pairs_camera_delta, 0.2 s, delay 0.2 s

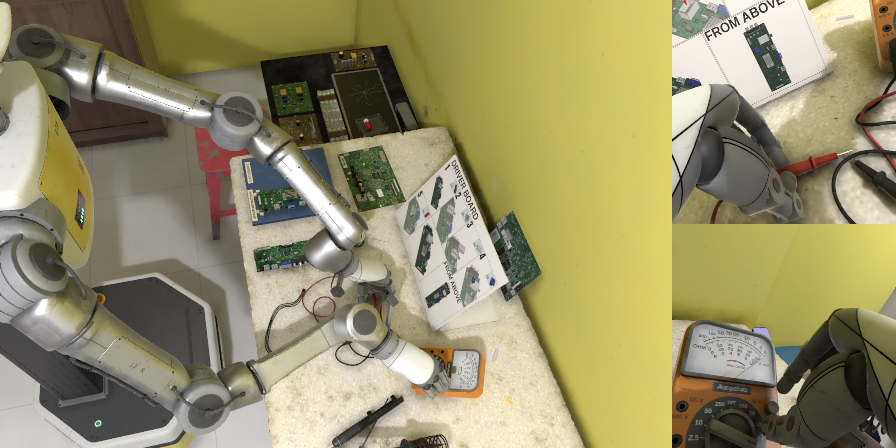R 213 335 1218, 41 58 70, 69 30 -66, 12, tips 15 30 135, 16 71 135, 7 47 80, -11 43 71. L 92 190 1390, 4 70 71, -97 20 -14, 0, tips 18 -43 122, 19 -63 123, 7 -48 68, -11 -46 60. Base. Camera 1279, 3 -54 -84

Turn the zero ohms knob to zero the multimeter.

R: position x=+3 y=+4 z=+5 rotation rx=-0.2 ry=+0.3 rz=+0.4 grip=-2 thumb thumb_x=+1 thumb_y=+3 thumb_z=+0 index index_x=+0 index_y=-1 index_z=+0 middle middle_x=+0 middle_y=+0 middle_z=+0 ring ring_x=+0 ring_y=+0 ring_z=+0 | L: position x=+0 y=+0 z=+0 thumb thumb_x=+1 thumb_y=-11 thumb_z=-4 index index_x=+2 index_y=+10 index_z=-5 middle middle_x=+0 middle_y=+0 middle_z=+0 ring ring_x=+0 ring_y=+1 ring_z=+0 | base forward=+0 left=+0 turn_left=+0.0
